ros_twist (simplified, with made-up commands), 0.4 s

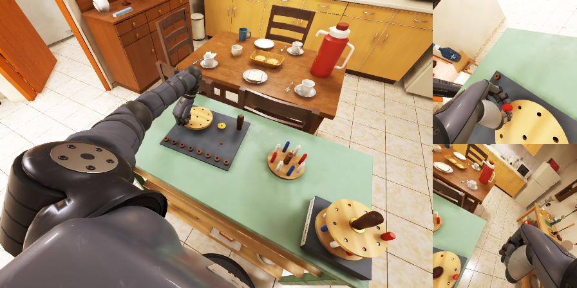R 530 -275 405, 0 0 -100, 100 0 0, 0, tips 21 44 80, 18 48 125, 6 44 75, -10 40 66, -23 39 60. L 500 544 58, 24 -4 -97, 96 -15 24, 12, tips 15 -34 124, 24 -62 125, 6 -60 125, -10 -40 63, -21 -39 57. Base. Head 39 52. Camera 108 47 673, 47 38 -79, 63 -78 0

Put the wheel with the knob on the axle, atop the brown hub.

right_twist: {linear: {x: 0.000, y: 0.000, z: 0.000}, angular: {x: 0.00, y: 0.00, z: 0.00}}
right_gripper: {position: 0.000}
right_thumb: {thumb_x: 0.000, thumb_y: 0.000, thumb_z: 0.000}
right_index: {index_x: 0.000, index_y: 0.000, index_z: 0.000}
right_middle: {middle_x: 0.000, middle_y: 0.000, middle_z: 0.000}
right_ring: {ring_x: 0.000, ring_y: 0.000, ring_z: 0.000}
right_little: {little_x: 0.000, little_y: 0.000, little_z: 0.000}
left_twist: {linear: {x: 0.000, y: 0.000, z: 0.012}, angular: {x: 0.00, y: 0.01, z: -0.04}}
left_gripper: {position: 0.000}
left_thumb: {thumb_x: 0.003, thumb_y: -0.014, thumb_z: -0.007}
left_index: {index_x: -0.001, index_y: 0.005, index_z: -0.002}
left_middle: {middle_x: -0.001, middle_y: 0.004, middle_z: -0.002}
left_ring: {ring_x: 0.000, ring_y: 0.000, ring_z: -0.006}
left_little: {little_x: -0.001, little_y: -0.001, little_z: -0.006}
cmd_vel: {linear: {x: 0.000, y: 0.000}, angular: {z: 0.000}}
head: {pan: 0.00, tilt: 0.00}
